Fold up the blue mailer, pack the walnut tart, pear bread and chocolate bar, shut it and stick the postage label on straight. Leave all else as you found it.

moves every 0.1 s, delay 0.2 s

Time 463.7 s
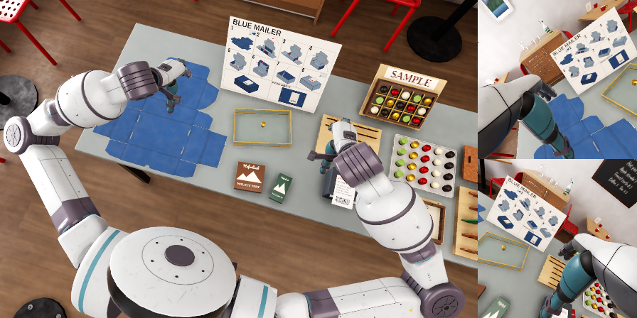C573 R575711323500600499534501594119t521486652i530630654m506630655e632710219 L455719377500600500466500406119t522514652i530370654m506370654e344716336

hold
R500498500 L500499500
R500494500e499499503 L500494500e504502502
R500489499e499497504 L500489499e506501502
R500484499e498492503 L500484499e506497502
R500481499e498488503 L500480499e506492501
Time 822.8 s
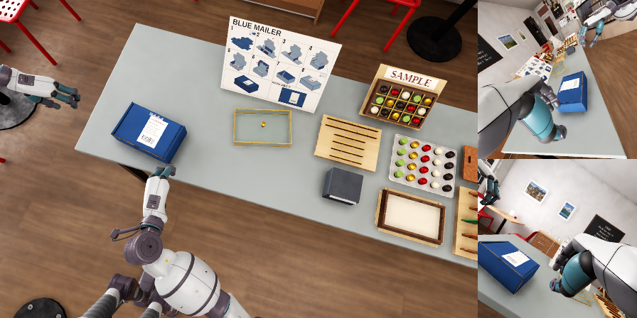C573 R444736306512582556517443580020t521537654i530578654m506578654e513750180 L356730371517599501402517495045t521475653i530409655m506409654e261703281

hold
hold
hold
hold
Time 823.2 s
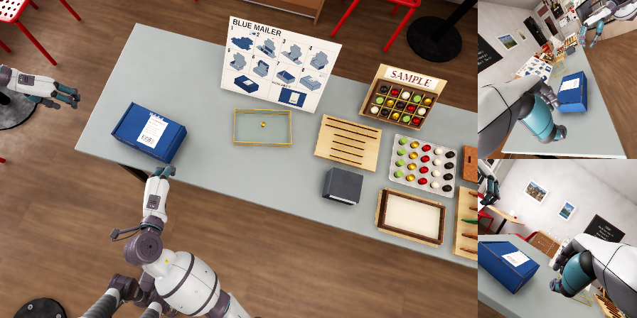C573 R444735306512582556517443580020t521537654i530578654m506578654e513750180 L355730371517599501402517495045t521475653i530409655m506409654e261703281

done
